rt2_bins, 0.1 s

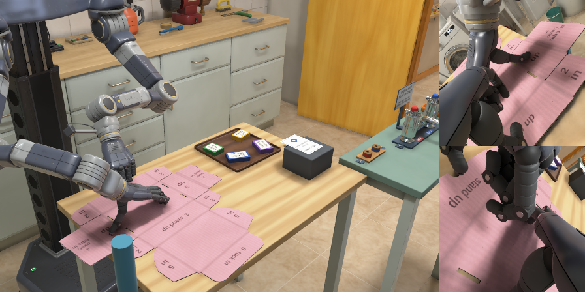R 555 -144 -3, 7 2 -100, 0 100 2, 96, tips 16 -36 105, 21 130 107, 4 129 109, -13 131 105, -30 124 85. L 457 -123 38, 11 -5 -99, -92 38 -12, 26, tips 17 -19 106, 16 -75 108, 6 -44 75, -10 -40 66, -21 -39 59. Base. Camera 1304 -756 741, -53 70 -48, 79 61 1

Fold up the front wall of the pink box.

0 128 128 128 128 128 128 0 128 128 128 128 128 128 128 129 128 128 128 128 128 128 128 128 128 128 128 128 128 188 128 128 128 128 128 128 128 128 128 128 128 128 128 128 128 128 128 128
